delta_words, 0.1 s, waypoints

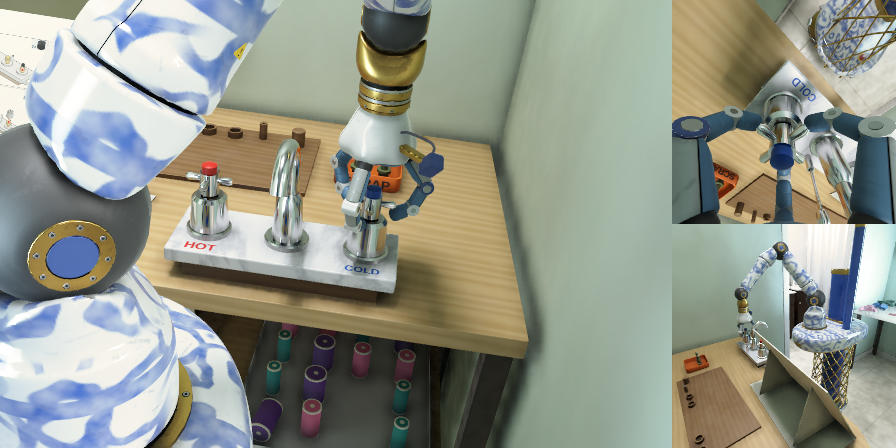R 81 427 723, 0 100 1, -99 0 -11, 50, tips 0 -34 133, 28 16 132, -28 16 132. Base. Camera 1372, 5 52 85, 100 -10 0

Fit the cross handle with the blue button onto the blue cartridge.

R left 3 up 2 away 5 close 5t500503500i499500500m502500501 B500500500
